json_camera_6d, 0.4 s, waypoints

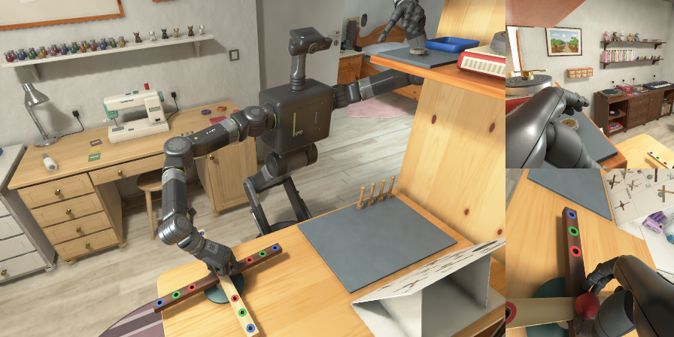R -98 320 914, 7 83 55, 100 -2 -9, 39, tips 15 20 125, 23 73 126, 6 74 126, -10 41 66, -21 39 59. L 426 -412 870, -54 84 -2, -21 -11 97, 96, tips 15 12 123, 21 -106 124, 4 -106 125, -13 -107 122, -28 -104 102. Base. Camera 848, -7 -83 -55
{"right": {"position": [-0.098, 0.320, 0.914], "rotation": [0.059, -0.558, 0.828, 0.996, -0.023, -0.087], "gripper": 0.039, "thumb": [0.015, 0.020, 0.125], "index": [0.023, 0.073, 0.126], "middle": [0.006, 0.074, 0.126], "ring": [-0.010, 0.041, 0.066], "little": [-0.021, 0.039, 0.059]}, "left": {"position": [0.426, -0.412, 0.870], "rotation": [-0.817, -0.525, -0.239, -0.212, -0.112, 0.971], "gripper": 0.096, "thumb": [0.015, 0.012, 0.123], "index": [0.021, -0.106, 0.124], "middle": [0.004, -0.106, 0.125], "ring": [-0.013, -0.107, 0.122], "little": [-0.028, -0.104, 0.102]}, "base": [0.000, 0.000, 0.000]}

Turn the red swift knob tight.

{"right": {"position": [-0.098, 0.320, 0.915], "rotation": [-0.774, -0.304, 0.555, 0.629, -0.466, 0.622], "gripper": 0.039, "thumb": [0.015, 0.020, 0.125], "index": [0.024, 0.073, 0.126], "middle": [0.006, 0.074, 0.125], "ring": [-0.010, 0.041, 0.066], "little": [-0.022, 0.039, 0.060]}, "left": {"position": [0.427, -0.411, 0.870], "rotation": [-0.815, -0.527, -0.240, -0.213, -0.113, 0.971], "gripper": 0.096, "thumb": [0.015, 0.012, 0.123], "index": [0.021, -0.106, 0.124], "middle": [0.004, -0.106, 0.125], "ring": [-0.013, -0.107, 0.122], "little": [-0.028, -0.104, 0.102]}, "base": [0.000, 0.000, 0.000]}
